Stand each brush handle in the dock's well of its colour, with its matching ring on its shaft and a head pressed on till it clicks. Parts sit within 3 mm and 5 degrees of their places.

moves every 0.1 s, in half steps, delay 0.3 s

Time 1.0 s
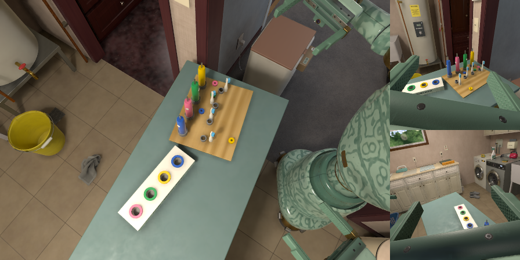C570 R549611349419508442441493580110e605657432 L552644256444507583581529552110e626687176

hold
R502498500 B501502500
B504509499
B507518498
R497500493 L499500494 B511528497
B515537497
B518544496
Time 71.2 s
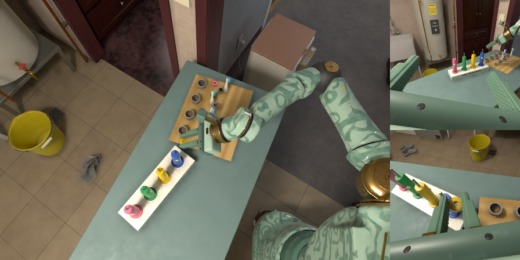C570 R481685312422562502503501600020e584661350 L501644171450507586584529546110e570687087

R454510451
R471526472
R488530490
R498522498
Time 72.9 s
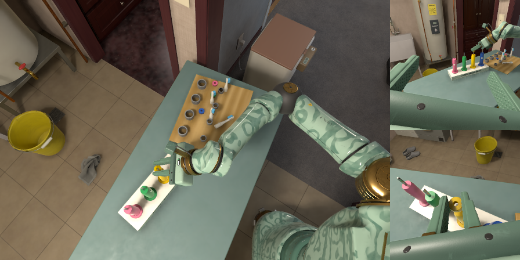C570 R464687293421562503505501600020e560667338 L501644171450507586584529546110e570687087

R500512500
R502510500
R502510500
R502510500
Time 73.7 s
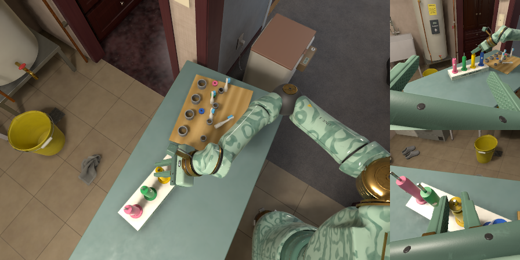C570 R464692293421562503505501600020e561669338 L501644171450507586584529546110e570687087

hold
R502500498
hold
hold
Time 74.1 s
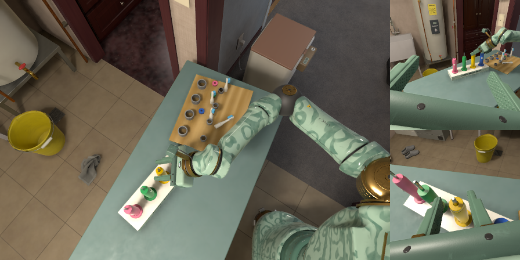C570 R464694293421562503505501600040e561670338 L501644171450507586584529546110e570687087

hold
R510490500
R522480502
R532460514
R537446531500502500500
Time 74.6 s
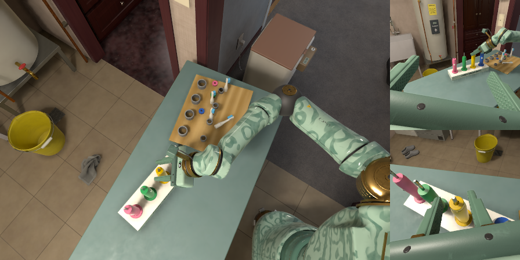C570 R464694293421562503505501600040e561670338 L501644171450507586584529546110e570687087

R544440551500504500500
R553444565500506500500
R561456576500508500500
R566468581502510500493
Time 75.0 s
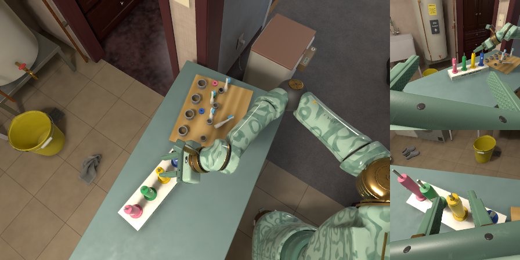C570 R470687296421562504505501600040e565666342 L501644171450507586584529546110e570687087

R568484584502510500500
R568500582500510500500
R570516582500512500500
R571528580500512500500
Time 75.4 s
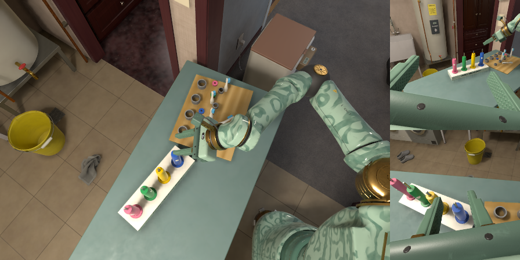C570 R482678311421561508511500599034e581660349 L501644171450507586584529546110e570687087

R567542575500512500500
R565552569500512502500
R560564562500510502500
R555572557502510500500
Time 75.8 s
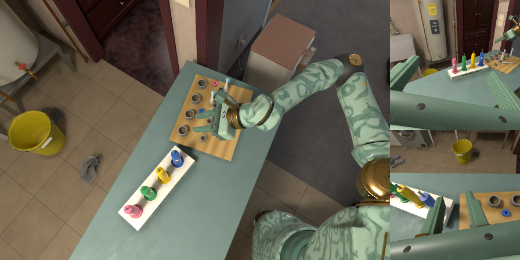C570 R496680327422561515519500598033e602654353 L501644171450507586584529546110e570687087

R548582549502510500500e544490494
R541588542500508500500e525500495
R531586532500506500500e509510498
R520580524e496514501
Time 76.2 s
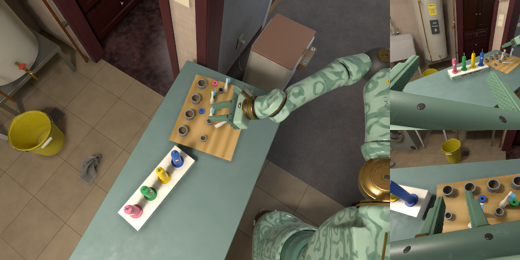C570 R509693341423560521526500596033e619648352 L501644171450507586584529546110e570687087

R503556515500502500500e485514503
R494532509
R493514505
hold
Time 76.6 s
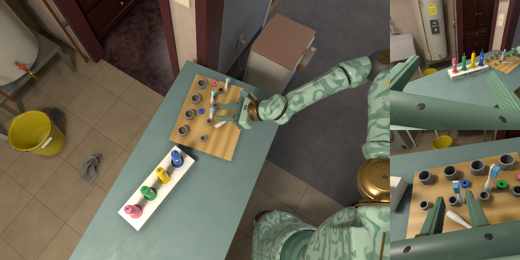C570 R515711348424560524531500595033e622649351 L501644171450507586584528546110e570687087

hold
hold
R494504501
R485510505
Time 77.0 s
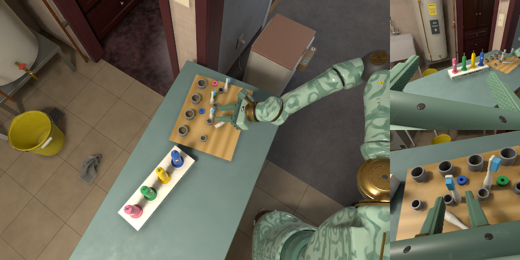C570 R514715349424560524531501595033e619651352 L501644171450507586584529546110e570687087

R476516508500502500500
R472518509
R474518507
R480514507
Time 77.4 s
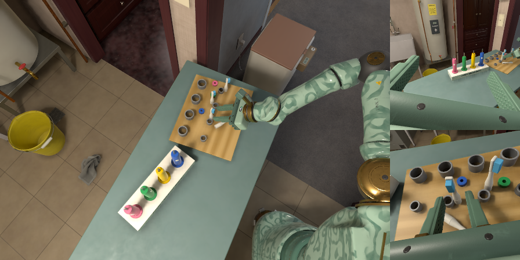C570 R512717350424560525531500595033e618652352 L501644171450507586584529546110e570687087

R489508504
R496502501
R498500500
hold
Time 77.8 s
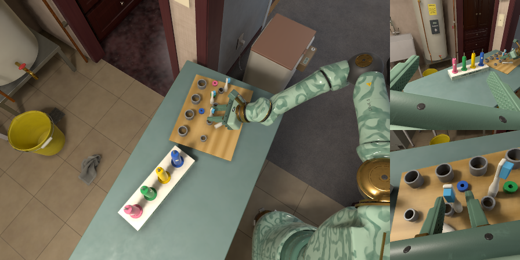C570 R507720352424560525532500595033e612655353 L501644171450507586584529546110e570687087

hold
hold
R502498500500500500467
hold
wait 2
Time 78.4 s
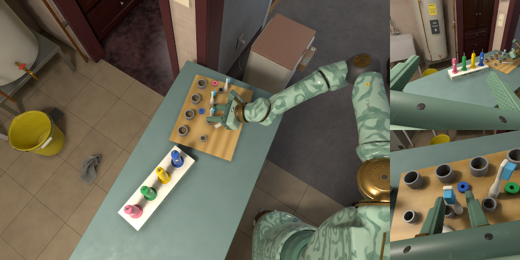C570 R507720352424560525532500595033e611655353 L501644171450507586584529546110e570687087

R500492500
R500480500
R500456498
R498428498500502500500
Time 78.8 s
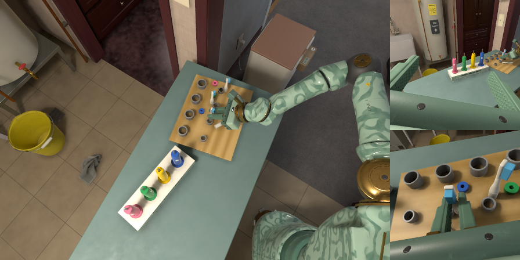C570 R507720352424560525532500595012e611655353 L501644171450507586584529546110e570687087

R492408488
R482406474500504500500
R469412458500504500500
R458424441500506500500
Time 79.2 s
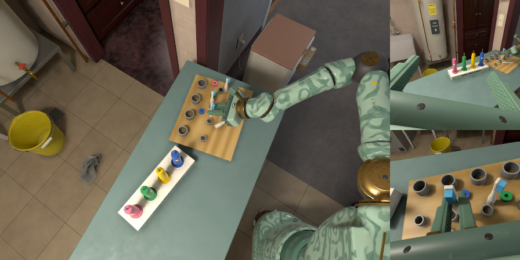C570 R506709351424560526533500595012e614653353 L501644171450507586584529546110e570687087

R450436432500506500500
R444446427500506500500
R443452422500506500500e396520491
R443454420502508500500e389512484
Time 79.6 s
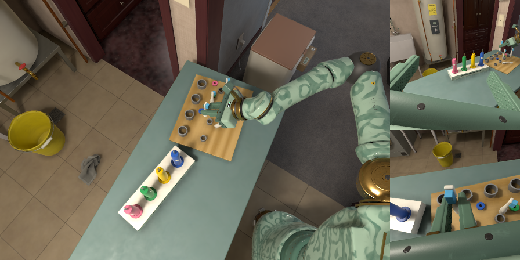C570 R499692342425560528536501593012e609654353 L501644171450507586584529546110e570687087

R443456422502508502500
R442460420500506500500
R442462420500506500500
R442462418500506500500
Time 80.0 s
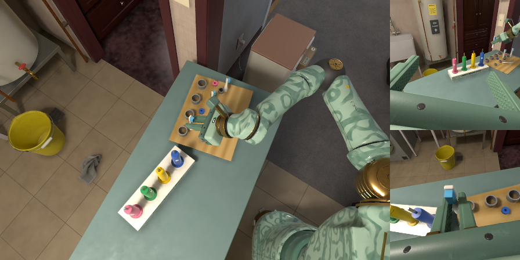C570 R488682326427560532540500592012e588658352 L501644171450507586584529546110e570687087

R442466418500506502500
R442470416500504502500
R449486425
R460506442500502500500
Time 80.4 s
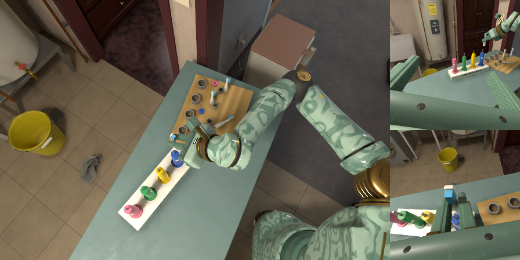C570 R475675309428560535544500590012e565658343 L501644171450507586584529546110e570687087

R474524463
R489528482
R499522496
hold
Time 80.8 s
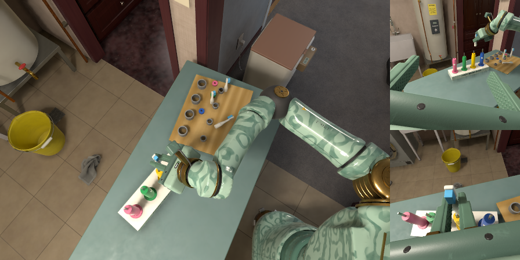C570 R465674295429560537546500589012e549657330 L501644171450507586584529546110e570687087

hold
hold
hold
R500504500502502500500
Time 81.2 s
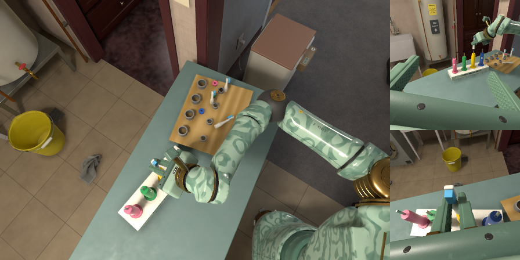C570 R464677294429560536546501589012e547659329 L501644171450507586584529546110e570687087

R500508500502504500500
R500510500502504500500
R502508502502504500500
R502508502
R500510500502502500500
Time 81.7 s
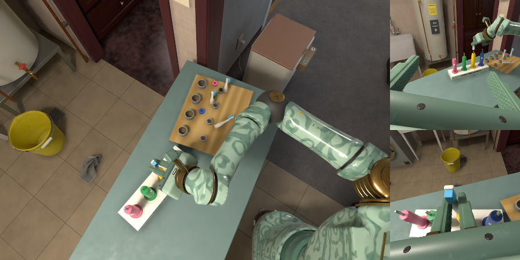C570 R464679294429560538547500588012e547660328 L501644171450507586584529546110e570687087

R500510500
R500508500
R502504500
hold
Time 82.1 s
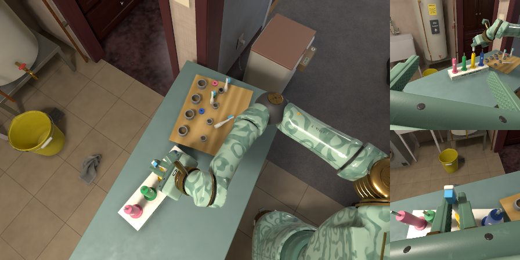C570 R464681294430559540549499587012e547661328 L501644171450507586584529546110e570687087

hold
hold
R500508500
R500516500
R500522500498500500500
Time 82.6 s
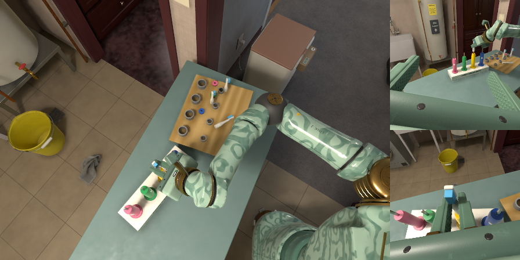C570 R464682294430559540549499587012e547661327 L501644171450507586584529546110e570687087

R500526500
R500526502498500498500
R500528500499500496500
R500528500497500493500
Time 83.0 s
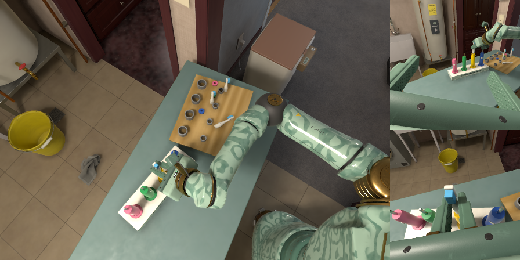C570 R464684294430559540549499587012e547662328 L501644171450507586584529546110e570687087

hold
hold
R498512502498498498500
R498506500
